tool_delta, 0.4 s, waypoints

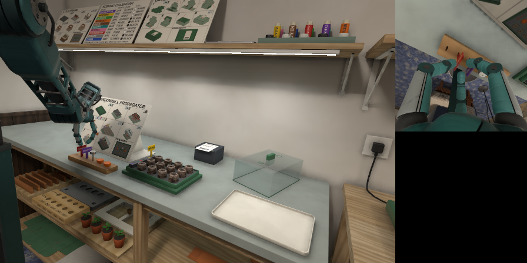R -500 324 984, 0 100 0, 87 0 -50, 24, tips 0 -20 152, 17 10 152, -17 10 152. Base. Camera 421, 2 24 97, 100 -7 0

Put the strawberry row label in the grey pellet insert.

R498499506500500500501i500501500m499501500 B500500499
